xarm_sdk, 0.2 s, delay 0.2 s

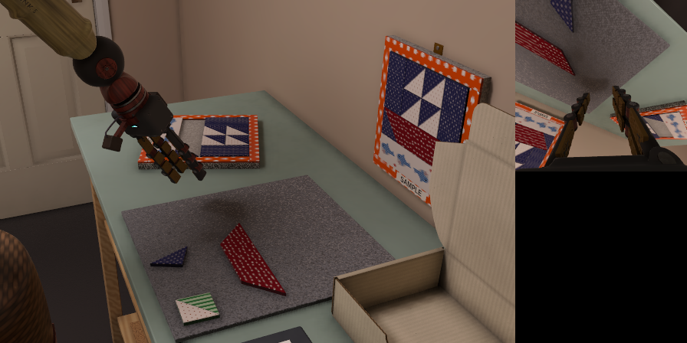R 483 102 111, 51 12 -85, -56 80 -23, 48. Base. Camera 271 -937 653, 29 84 -46, 95 -32 0
arm.set_servo_cartesian([483.0, 102.3, 111.0, -165.2, 27.9, -137.8])
arm.set_gripper_position(307)
base.move(0.0, 0.0, 0.0)

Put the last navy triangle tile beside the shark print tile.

arm.set_servo_cartesian([448.1, 14.4, 98.5, -172.3, 14.0, -149.8])
